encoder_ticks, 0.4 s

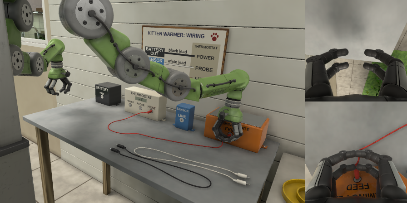R joints 26 42 11 41 134 125 26, 573 -444 40, -10 1 -99, 9 100 0, 0, tips 18 -5 131, 18 5 131, -18 8 130, -18 -9 130. L joints 38 -31 96 39 48 -131 16, 383 433 102, 0 0 -100, -100 -10 0, 34, tips 18 25 131, 18 -25 131, -18 -25 131, -18 25 130. Torso joints 729. Base. Camera -308 -681 466, 78 55 -30, 58 -81 5
2340,2530,2176,2515,3575,3471,2338,0,18,-5,131,18,5,131,-18,8,130,-18,-9,130,2479,1692,3143,2494,2595,554,2225,34,18,25,131,18,-25,131,-18,-25,131,-18,25,130,729,0,0,2048

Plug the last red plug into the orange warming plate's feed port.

2335,2567,2155,2490,3587,3449,2356,0,18,11,119,18,-19,113,-18,-12,116,-18,11,116,2477,1697,3141,2491,2594,555,2227,34,18,26,131,18,-24,131,-18,-25,131,-18,26,130,729,0,0,2048
